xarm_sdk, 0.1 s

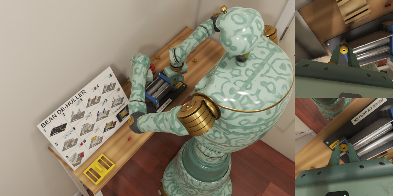R 335 -72 86, 0 0 -100, 41 91 0, 23. L 438 77 86, 0 -1 -100, -60 -80 1, 23. Base. Camera -138 708 1286, 36 -42 -83, -76 -65 0
right.set_servo_cartesian([335.1, -72.0, 85.8, -179.8, 0.0, 155.7])
right.set_gripper_position(180)
left.set_servo_cartesian([437.5, 76.6, 86.2, 179.6, -0.1, -36.5])
left.set_gripper_position(179)
base.move(0.0, 0.0, 0.0)

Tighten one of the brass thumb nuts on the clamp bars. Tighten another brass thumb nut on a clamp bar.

right.set_servo_cartesian([335.5, -71.9, 86.5, -179.7, 0.2, 127.5])
right.set_gripper_position(149)
left.set_servo_cartesian([437.4, 77.3, 86.8, 179.9, -0.2, -64.6])
left.set_gripper_position(148)
base.move(0.0, 0.1, 0.0)
